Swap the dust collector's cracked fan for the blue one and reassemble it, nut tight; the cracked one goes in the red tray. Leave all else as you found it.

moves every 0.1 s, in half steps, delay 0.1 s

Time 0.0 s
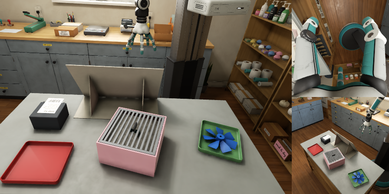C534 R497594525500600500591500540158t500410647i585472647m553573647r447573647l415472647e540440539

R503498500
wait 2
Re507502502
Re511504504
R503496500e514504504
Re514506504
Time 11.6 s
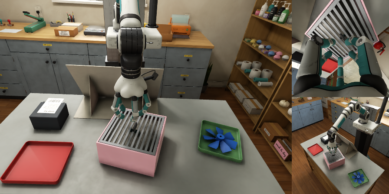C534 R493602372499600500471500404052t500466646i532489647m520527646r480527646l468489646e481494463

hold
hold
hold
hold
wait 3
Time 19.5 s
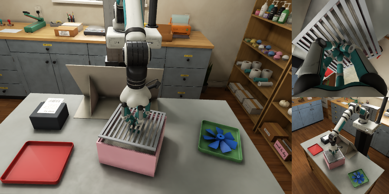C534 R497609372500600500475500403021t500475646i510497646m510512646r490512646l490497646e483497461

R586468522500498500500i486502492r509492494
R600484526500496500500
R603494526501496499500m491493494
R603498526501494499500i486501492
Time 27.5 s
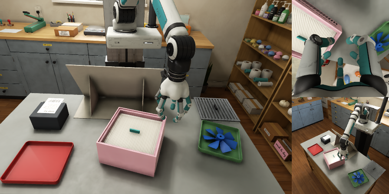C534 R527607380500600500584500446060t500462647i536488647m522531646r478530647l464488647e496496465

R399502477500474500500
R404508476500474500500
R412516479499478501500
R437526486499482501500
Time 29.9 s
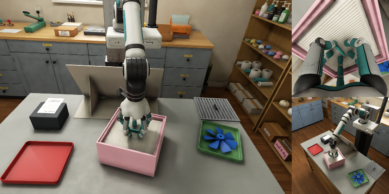C534 R496622371500600500597500475040t500474647i527491647m517524647r483523647l473491647e483504457

Rt500500499i495502500m497496500r503496500l506502500
Ri495502500m497496500r503496500l506502500
Ri495502500m497496500r503496500l506502500
Ri495502500m497496500r503496500l506502500
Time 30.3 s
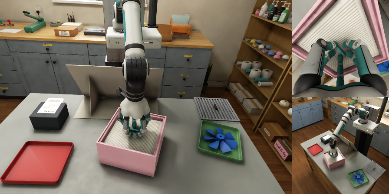C534 R496622371500600500597500475032t500475647i522493647m514519647r486519647l479493647e483504457

Ri494501500m497496500r503495500l506502500
Ri494501500m497496500r503495500l506502499
R499498501i494502500m497495500r504495500l506502499
Ri494502499m497495499r504495499l506502499
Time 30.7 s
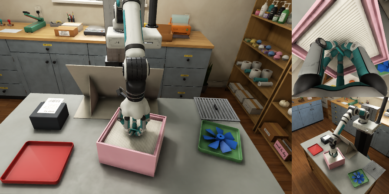C534 R496622371500600500597500475025t500474647i516495647m511515647r489514647l486495647e483504457

Ri494502499m499499499r501499499l505502500
Ri494502499l505502500
Ri495502500l503501501
Rt500503499i496501498m496495498r505494497l505501497
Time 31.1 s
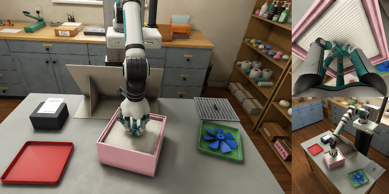C534 R496622371500600500597500475023t500474647i510497647m510513647r490512647l490497647e483504457

Rt500506497i492502494m493491495r508490494l509502493
Rt500509496i488503491m491488493r510488492l513504490
Rm491491493r509490493
Rm492492494
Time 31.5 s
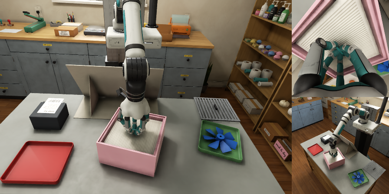C534 R496622371500600500597500475018t500476646i509497646m509510646r492510646l492497646e483504457

Rm492493494
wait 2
R497486503
R497474503
R497464503
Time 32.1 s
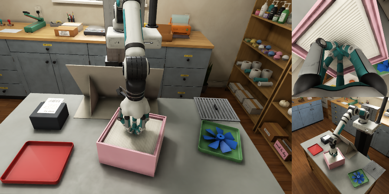C534 R496620371500600500597500475018t500476646i509497646m509510646r492510646l492497646e483504457

R497456503
R499442501
R494432502
R468430507
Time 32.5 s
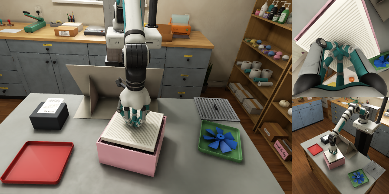C534 R496610371500600500597500475018t500476646i509497646m509510646r492510646l492497646e483499460

R436440512
R410460516i488503492m491494495r508492494l513503492
R398480518501498499500
R397494519
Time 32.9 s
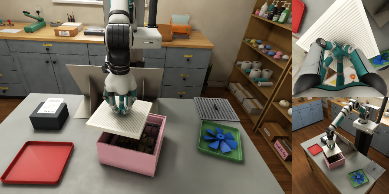C534 R481599374500600500597500476018t500476646i509497646m509510646r492510646l492497646e477491465

R397498519500496500500
R397498519
R395498520500496500500
R394496519499496501500
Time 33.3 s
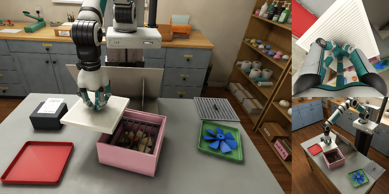C534 R458599378501600500598499478018t500476646i509497646m509510646r492510646l492497646e467488467

R394498519499496501500
R395498520501494501500
R397498519
R397498519500496500500
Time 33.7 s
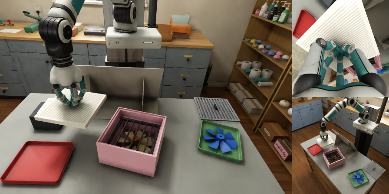C534 R435599381500600500598500482018t500476646i509497646m509510646r492510646l492497646e457488469

R397498519499496501500
R395498520499496501500
R395498520500496500500
R397498519501494501500
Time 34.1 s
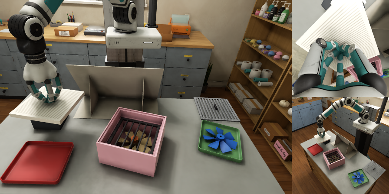C534 R412599385501600500599499485018t500476646i509497646m509510646r492510646l492497646e447490470

R397498519
R399498528500496500500i487502492l513503491
R402498534499496501500
R408498547499496501500
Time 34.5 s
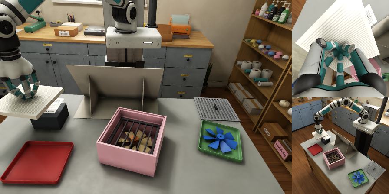C534 R392599389501600500599499488018t500476646i509497646m509510646r492510646l492497646e437495471

R416496559500496500500
R425496572500494500500
R436498581
R448496592500496503500m491495495r509493495
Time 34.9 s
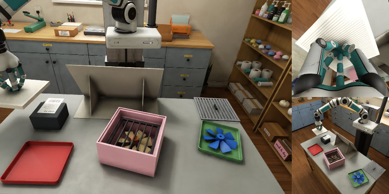C534 R371599404501600500600499492018t500476646i509497646m509510646r492510646l492497646e428495476

R460496597500496503500
R470500602500496500500
R477506603500496500500
R481520599501494501500
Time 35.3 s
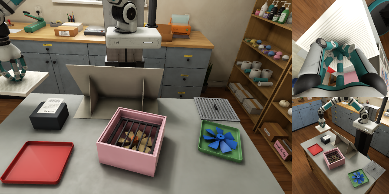C534 R362600425501600499600499495018t500476646i509497646m509510646r492510647l492497646e425488486

R484538594
R486560581501496499500
R489574566
R491588548501498501500
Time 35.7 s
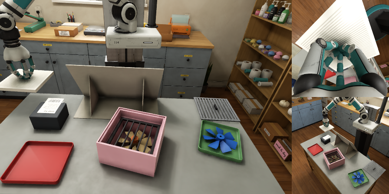C534 R358610444501600500600499499018t500476646i509497646m509510646r492510647l492497646e422485494

R497594532
R500594518
R501586510
R501566504499498501500
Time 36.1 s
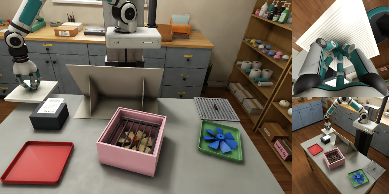C534 R357631450500600501600500499018t500476646i509497646m509510646r492510647l492497646e414493492

R501544501
R501524501
R503512503
R501504501
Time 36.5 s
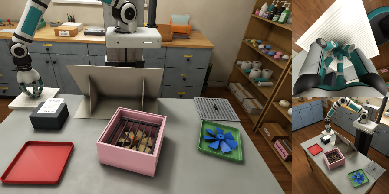C534 R357641450500600500600500500018t500476646i509497646m509510646r492510647l492497646e410500489

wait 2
Ri487501492r509493494
hold
Rt500504499i493500496m495498498r505496497l507502496
Rt500501500i500501500m499500500r500500501l500501500
Rt500499500i501500500m500501500r500501500l499500500
R501498501m500501500r500501500
Rt500499499i501499499m500501499r500501499l499500499
Rt500499499r500501499l499500499
Rt500495500i505498500m503505500r497504500l496498500
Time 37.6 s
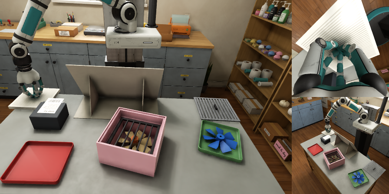C534 R357641450500600500600500500021t500475646i511497646m510512646r490511647l490497647e410501489

Rt500491501i513496500m508512500r493511499l489496500
Rt500490501i517495501m509514500r490516499l484495501
Ri514495501m506510501r493511500l484495501
Rt500498501i509497501m502504501r497505501
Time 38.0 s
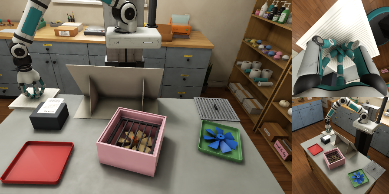C534 R357641450500600500600500500035t500468646i518494646m515518646r486517646l484495646e410501489

Rt500501500
Rt500502500
R501496501t500503500
hold
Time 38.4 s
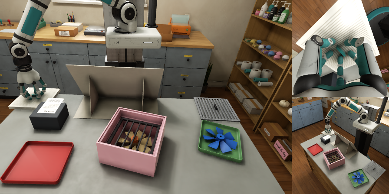C534 R357641450500600500600500500049t500465647i529490647m518525647r481525647l471490647e410501489

Rt500503500
hold
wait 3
R504498502
R506498500
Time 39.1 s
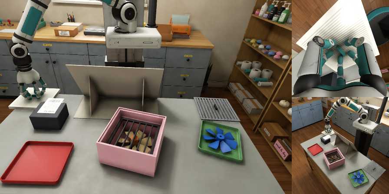C534 R357641450500600500600500500046t500469647i529490647m518525647r482525647l471490647e410501489

hold
hold
hold
R503486503t500497500i503499500m502503500r498503500l497499500
R503472503t500493500i507498500m504506500r496506500l494498500
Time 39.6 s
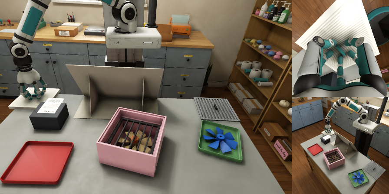C534 R357641450500600500600500500046t500469647i529490647m518525647r482525647l471490647e410500489

R503450500t500490500i509497500m506508500r494508500l491497500
R504432496t500489500i511497500m507509500r494509500l489497500
R509414486500502500500t500491500i509497500m506508500r494508500l490497500
R516404475
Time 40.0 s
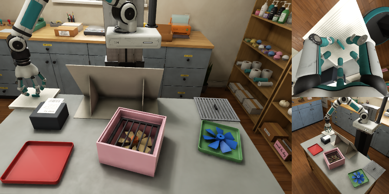C534 R358631449500600500600500500065t500459647i538488647m524532647r476532647l462488647e414494491

R525410459501502499500r498503500
R533424444501504499500
R540444427
R548464418499504499500
